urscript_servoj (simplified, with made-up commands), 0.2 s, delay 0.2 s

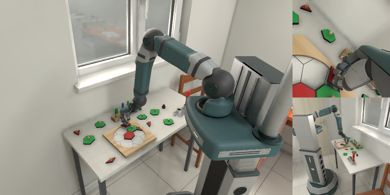R joints 51 68 106 -29 0, 393 -384 55, -2 3 -100, 63 -78 -4, 4, tips 15 36 124, 24 54 125, 6 56 125. Torso joints 791. Base. Camera 418 620 859, -13 -84 -52, -99 12 4
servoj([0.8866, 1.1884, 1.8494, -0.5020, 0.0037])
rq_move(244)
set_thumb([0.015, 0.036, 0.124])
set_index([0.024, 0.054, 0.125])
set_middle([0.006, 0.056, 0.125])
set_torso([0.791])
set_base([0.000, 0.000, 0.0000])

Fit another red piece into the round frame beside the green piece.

servoj([0.8849, 1.2034, 1.8616, -0.5648, -0.0262])
rq_move(255)
set_thumb([0.015, 0.041, 0.123])
set_index([0.023, 0.052, 0.124])
set_middle([0.006, 0.053, 0.124])
set_base([0.000, 0.000, 0.0001])
